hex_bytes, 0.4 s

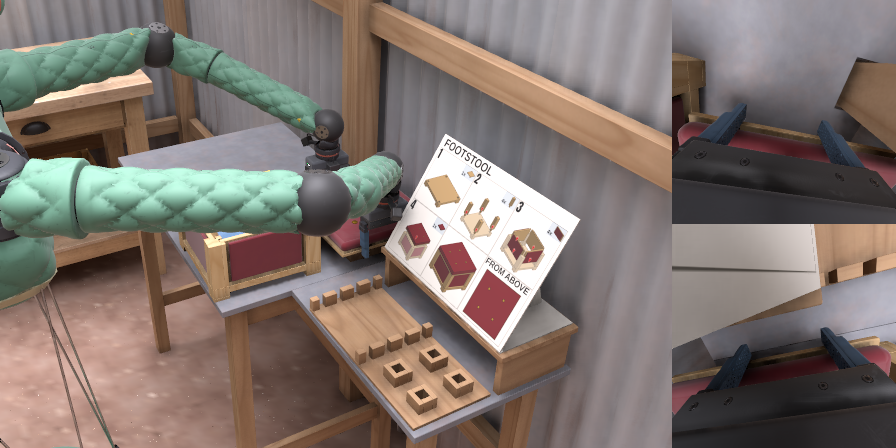R 125 1035 1548, 3 100 -7, -88 -1 -48, 98. L -20 1036 1811, -1 100 1, 88 0 48, 100. Base. Camera 1103, 0 53 85, 100 -1 0

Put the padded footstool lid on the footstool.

80C7FD7A28008008001BF8098057A6800800800178800800800
